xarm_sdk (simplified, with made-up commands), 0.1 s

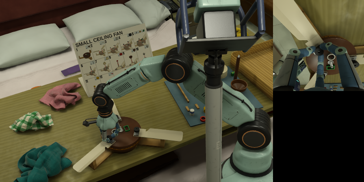R 358 447 90, -1 0 -100, 75 -66 0, 19, tips 0 -16 145, 20 1 145, -8 14 145. Base. Camera -707 728 1290, 70 -28 -65, -42 -91 -6
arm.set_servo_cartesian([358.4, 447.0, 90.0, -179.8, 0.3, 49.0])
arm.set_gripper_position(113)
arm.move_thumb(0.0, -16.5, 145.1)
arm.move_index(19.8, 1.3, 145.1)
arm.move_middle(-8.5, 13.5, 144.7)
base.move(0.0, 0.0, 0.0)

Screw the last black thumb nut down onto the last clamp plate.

arm.set_servo_cartesian([359.3, 447.2, 90.3, -179.8, 0.3, 39.8])
arm.set_gripper_position(25)
arm.move_thumb(0.0, 5.7, 131.8)
arm.move_index(-16.3, -3.6, 124.1)
arm.move_middle(11.4, -12.1, 125.2)
base.move(-0.2, 0.0, 0.0)
